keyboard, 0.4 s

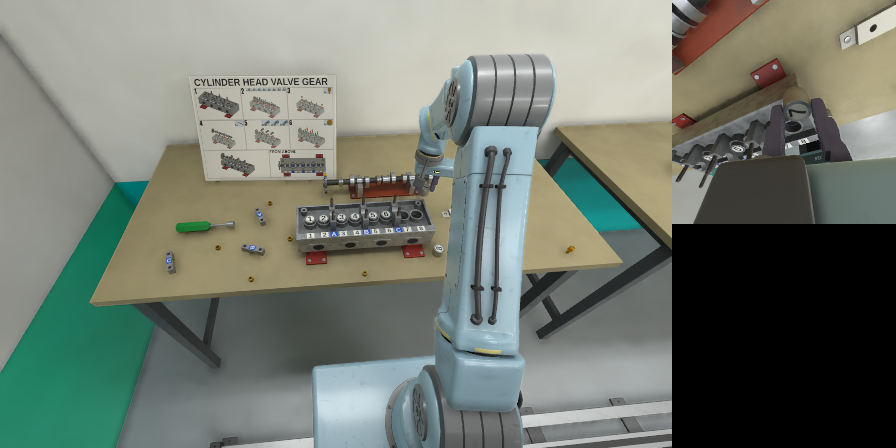R 234 547 601, 0 100 0, 98 0 -19, 27. Base. Camera 672, 0 76 64, 100 0 0

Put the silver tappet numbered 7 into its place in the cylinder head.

> a12 r4 s13 e17 x10
